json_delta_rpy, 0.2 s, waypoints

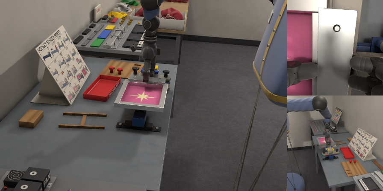R 604 -294 127, 0 1 -100, -4 -100 -1, 43, tips 0 -35 160, 15 30 160, -15 30 161. Base. Camera 487 1346 801, 7 -90 -42, -99 -10 5

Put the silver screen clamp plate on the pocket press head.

{"arm": {"position": {"x": 0.1, "y": -0.1, "z": 0.5}, "grip": 0.27, "thumb": {"thumb_x": 0.0, "thumb_y": -1.5, "thumb_z": 1.5}, "middle": {"middle_x": 0.0, "middle_y": 0.5, "middle_z": 0.0}}}
